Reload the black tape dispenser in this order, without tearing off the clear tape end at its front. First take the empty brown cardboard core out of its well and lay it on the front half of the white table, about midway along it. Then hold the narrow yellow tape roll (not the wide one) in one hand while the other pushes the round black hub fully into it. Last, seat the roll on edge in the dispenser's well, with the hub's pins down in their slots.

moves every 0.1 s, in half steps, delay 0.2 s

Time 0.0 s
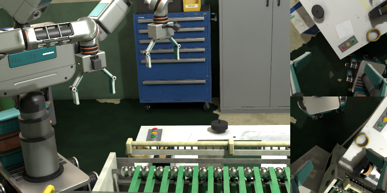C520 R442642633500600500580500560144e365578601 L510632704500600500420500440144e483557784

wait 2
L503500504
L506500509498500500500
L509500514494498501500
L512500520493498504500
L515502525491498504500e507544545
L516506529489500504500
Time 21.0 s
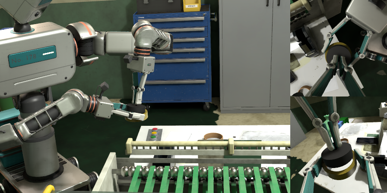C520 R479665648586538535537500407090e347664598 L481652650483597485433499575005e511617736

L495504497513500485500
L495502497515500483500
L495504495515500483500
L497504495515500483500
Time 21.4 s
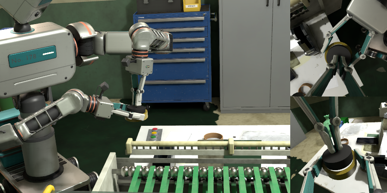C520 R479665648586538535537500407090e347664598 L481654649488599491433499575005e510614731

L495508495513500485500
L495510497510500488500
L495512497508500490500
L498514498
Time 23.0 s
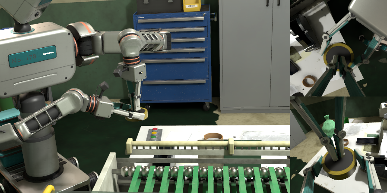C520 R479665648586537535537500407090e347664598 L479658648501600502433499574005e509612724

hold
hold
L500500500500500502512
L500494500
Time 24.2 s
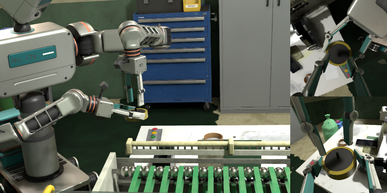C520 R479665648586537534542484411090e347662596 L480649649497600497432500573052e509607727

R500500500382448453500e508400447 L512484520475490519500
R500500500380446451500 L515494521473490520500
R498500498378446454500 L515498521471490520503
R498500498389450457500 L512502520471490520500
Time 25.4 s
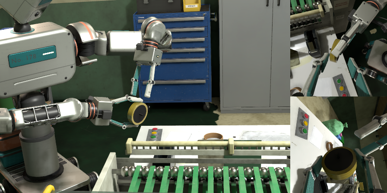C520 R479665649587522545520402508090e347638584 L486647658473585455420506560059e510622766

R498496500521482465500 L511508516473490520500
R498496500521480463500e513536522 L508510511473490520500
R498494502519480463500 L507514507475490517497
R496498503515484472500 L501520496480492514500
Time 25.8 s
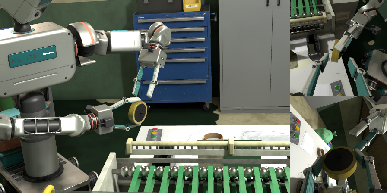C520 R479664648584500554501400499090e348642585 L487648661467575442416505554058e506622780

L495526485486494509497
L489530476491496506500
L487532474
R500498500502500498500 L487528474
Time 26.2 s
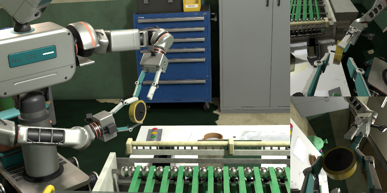C520 R479664649580487559490401492090e350646588 L487651659465567435414505551054e504621785

L487526476
L490518482
L494510489498500500497
L497504496498500500497
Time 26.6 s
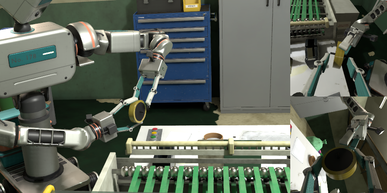C520 R479664649579486559489401491090e350646589 L485655656465566434414504551054e504623783

L498502498500500500464
hold
L500500500
hold
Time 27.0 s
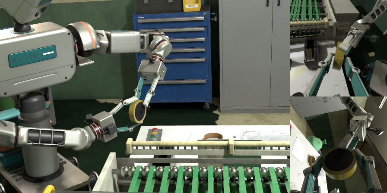C520 R479664649579486559489401491090e350647589 L485656655465566434414505550023e504624782

hold
R500500500498500500500 L500500500500500500492
hold
hold
R500500500500500500532
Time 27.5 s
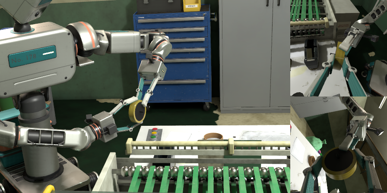C520 R479664649579486559489401491090e350647589 L485656655465566434414505550023e504624782

hold
hold
hold
hold
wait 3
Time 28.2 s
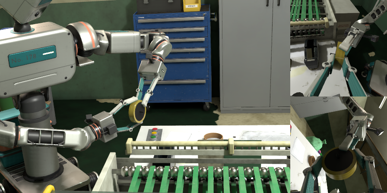C520 R479664649579486559489401491090e350647589 L485656655465566434414505550023e504625782

hold
R490502492 L506488509
R476506482 L514476520502500500500
R452508465 L524470507510496498500
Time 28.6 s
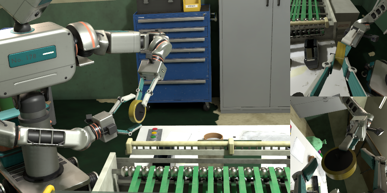C520 R479664649579486559489401491123e350647589 L485656655465566434414505551023e504624782

R431510451 L530474477521492494500
R410504441 L531486443533486491500
R393496438 L531496414540484488500
R382482445 L532502399544480485500
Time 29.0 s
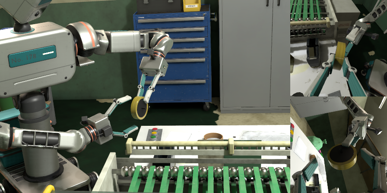C520 R473664645580486559489401492123e344646585 L488653656466569436413503549023e505624781

R378470454 L531502394543480483500
R386466460 L531502392545478483500
R397466468 L530504390545480483500
R418472476 L531504392545480483500
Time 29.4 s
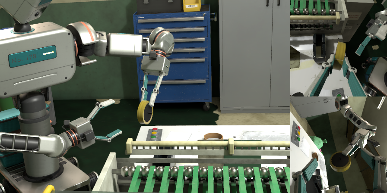C520 R457663636580486559489401492123e328643578 L493653643475583450409498542023e511626755

R439478482 L531504392545480483500
R461486490 L531504392545480481500
L529504392543480483500
L528510398541480481500
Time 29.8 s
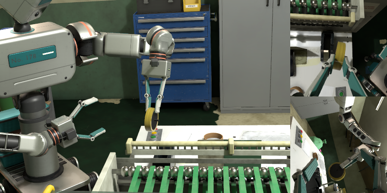C520 R443658631580486559489401492123e314638574 L497653627486594470406496533023e509619726

L526520407538482484500
L520540429530486486500
L513560452518490490500
L505566476
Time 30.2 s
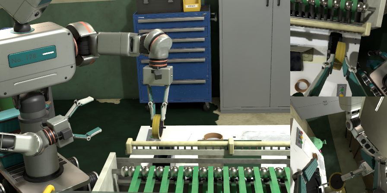C520 R440658631579486559489401491123e312637573 L502655609496600494402497521023e493608692

L504564491503498495500
L502546498
L500528498
hold
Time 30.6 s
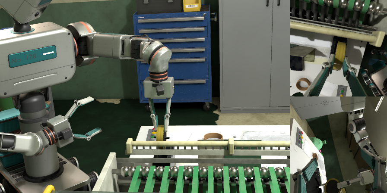C520 R440658631579486559489401491123e312637573 L503663605499600499402499518023e489611687

hold
R500500500
hold
hold
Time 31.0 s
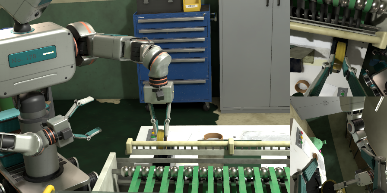C520 R440657631579486559489401491123e312637573 L503667605500600499402500518023e489613687

L500504500
L500508502
L500512502
L500514502500500502500
L500516502
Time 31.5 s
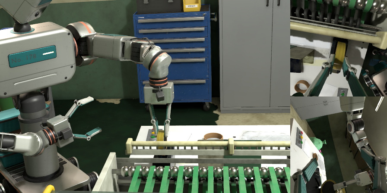C520 R440658631579486559489401491123e312637573 L503668605500600500402500518023e489613687

L498516502
L498516502
L498516502
L500516502502500502500
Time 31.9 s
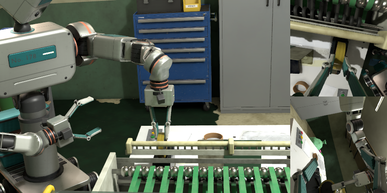C520 R440658631579486559489401491123e312637573 L503670605499600500402499518023e489615688

L500516502
L500516502
L501516504
L501514506
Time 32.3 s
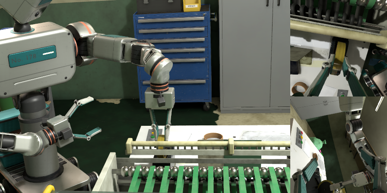C520 R440658631579486559489401491123e312637573 L503673605498600501402498518023e489616688

L502514508
L502514508
L502514508
L502514508
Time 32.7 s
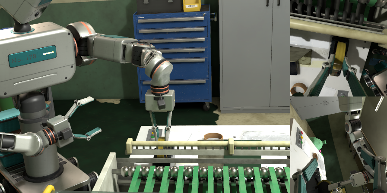C520 R440658631579486559489401491123e312637573 L503675606498600501402498518023e490618689

L502512510
L500512510
L500510512
L501508514
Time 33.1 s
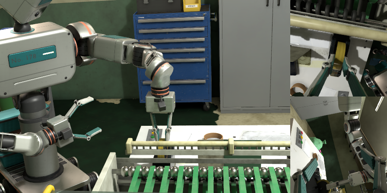C520 R440658631579486559489401491123e312637573 L504677608498600501402498518023e491619690

L503508514
L502508512
L502510508
L501512506
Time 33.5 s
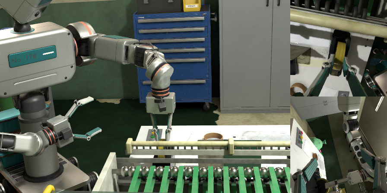C520 R440658631579486559489401491123e312637573 L504679610498600501402498518023e493620692

L501514504
L500514502
L500516500
L500516500
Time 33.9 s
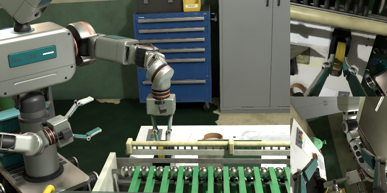C520 R440658631579486559489401491123e312637573 L504680610498600501402498518023e493621693

L500516500
L500512500
L500508500
hold
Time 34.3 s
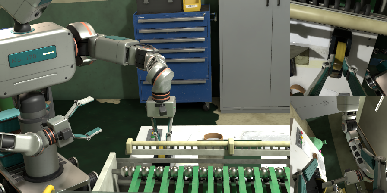C520 R440658631579486559489401491123e312637573 L504683610498600501402498518023e493622693

hold
L500502500500500500535
hold
hold
hold
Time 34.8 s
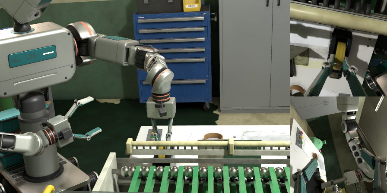C520 R440658631579486559489401491123e312637573 L504683610499600501402498518032e493623693

L500494500
L500476500
L500452500
L497418505
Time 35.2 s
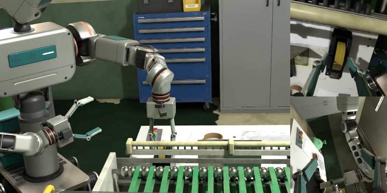C520 R440657631579486559489401491123e312637573 L504683610498600501402498518058e493623693

L490394512
L479384527
L469390539
L468410543
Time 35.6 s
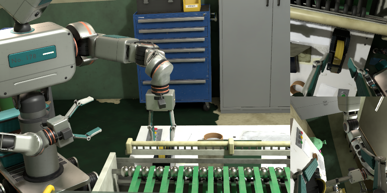C520 R440657631579486559489401491123e312637573 L503671611499600500402499518058e495615695

L473432538
L481460526
hold
hold
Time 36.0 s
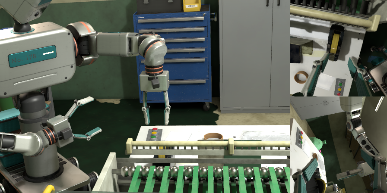C520 R440657631579486559489401491123e312637573 L499659617499600500402499518058e498609699

hold
hold
hold
hold
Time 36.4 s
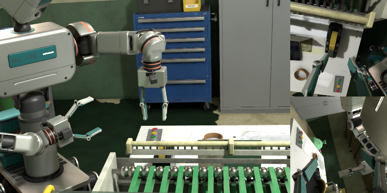C520 R440658631579486559489401491123e312637573 L498656618499600501402498518058e499607701

hold
hold
hold
hold
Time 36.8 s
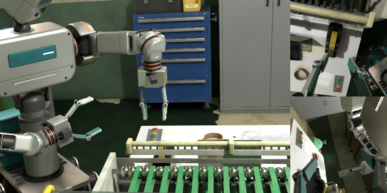C520 R440658631579486559489401491123e312637573 L498656618498600501402498518058e499607700

hold
hold
hold
hold
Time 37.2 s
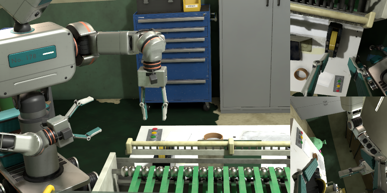C520 R440658631579486559489401491123e312637573 L498656618498600501402498518058e498607700

hold
hold
hold
hold
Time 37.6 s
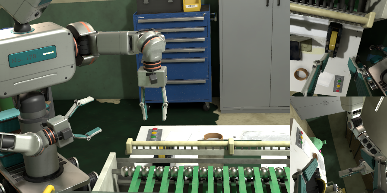C520 R440658631579486559489401491123e312637573 L498656618498600501402498518058e498607700

done
